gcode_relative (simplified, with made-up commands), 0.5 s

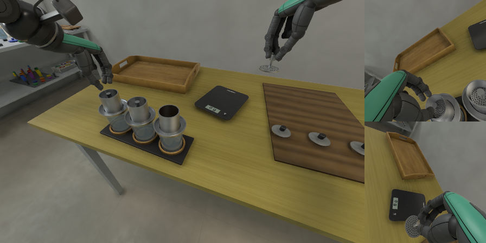R 602 -231 416, 0 0 -100, 94 35 0, 1, tips 16 38 124, 25 59 126, 6 49 123, -10 43 56, -22 42 51. L 604 225 339, 3 -6 -100, -98 18 -4, 18, tips 15 -31 125, 24 -63 125, 6 -63 125, -10 -40 66, -22 -39 60. Base. Head 0 24. Camera 237 0 530, 73 0 -68, 0 -100 0

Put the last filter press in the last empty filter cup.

T1 G91 G1 X-4.6 Y15.9 Z-3.6 A0.0 B0.0 C0.5 S0.0
T2 G91 G1 X-0.4 Y0.0 Z11.4 A0.0 B0.0 C0.0 S25.1
T2 M100 (thumb) -0.1 4.9 0.0
T2 M100 (index) 0.0 -4.2 0.0
T2 M100 (middle) 0.0 -4.9 0.7
